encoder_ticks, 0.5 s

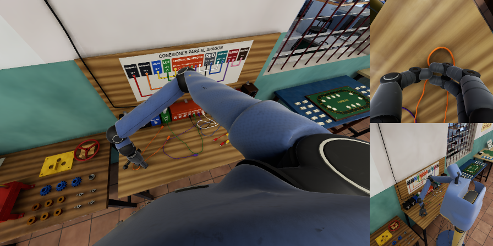R joints 74 2 -112 104 -72 -21 153, 483 167 25, 0 0 -100, 78 63 0, 0, tips 0 -9 159, 15 5 160, -15 5 160. Torso joints 878. Base. Head -20 54. Camera 126 -27 884, 55 -20 -81, -34 -94 0
2893,2068,771,3233,1232,1811,3790,0,0,-9,159,15,5,160,-15,5,160,878,0,0,2048,1820,2663

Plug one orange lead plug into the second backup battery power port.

2874,1981,759,3238,1211,1795,3792,0,0,-3,155,15,0,158,-15,0,158,878,0,0,2048,1821,2663
